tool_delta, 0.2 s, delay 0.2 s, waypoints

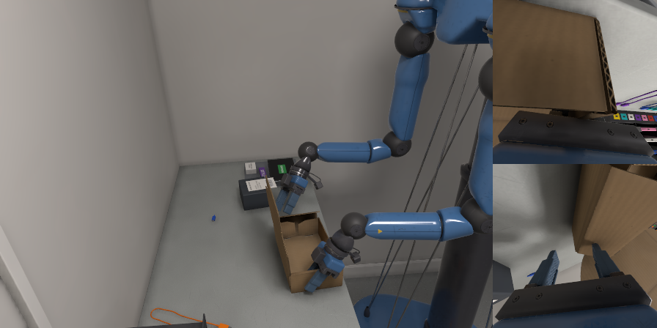R 68 792 1077, -48 69 -54, 40 -38 -84, 64. L 118 855 785, -58 80 -15, 14 -9 -99, 22. Base. Camera 885, -4 49 87, 100 8 0

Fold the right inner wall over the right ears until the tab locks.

R503544535485501499488 L504501509499498499500 B500500500
